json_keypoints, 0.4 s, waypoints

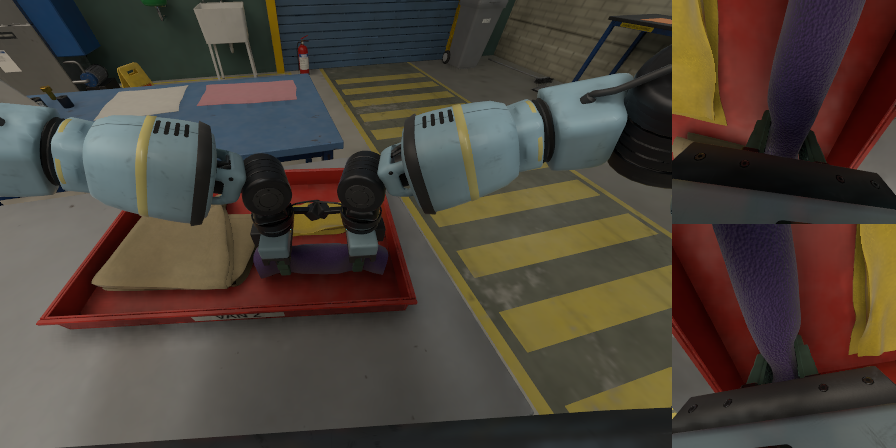R 489 -63 41, 0 -1 -100, 100 1 0, 27. L 492 87 40, 0 0 -100, -100 0 0, 33. Base. Head -3 48. Camera 204 -4 476, 67 -3 -74, -5 -100 0
{"right": {"points": [489.8, -61.7, 160.6, 466.2, -63.4, 40.7, 512.7, -62.7, 40.5]}, "left": {"points": [492.0, 86.9, 160.1, 465.8, 86.9, 40.0, 519.0, 87.0, 40.2]}, "base": [0.0, 0.0, 0.000], "head": [-0.052, 0.840]}

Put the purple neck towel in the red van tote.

{"right": {"points": [487.4, -62.1, 158.8, 464.5, -63.8, 38.9, 509.4, -63.2, 38.8]}, "left": {"points": [489.3, 86.1, 158.5, 463.8, 86.1, 38.4, 515.5, 86.2, 38.6]}, "base": [0.2, 0.0, 0.000]}
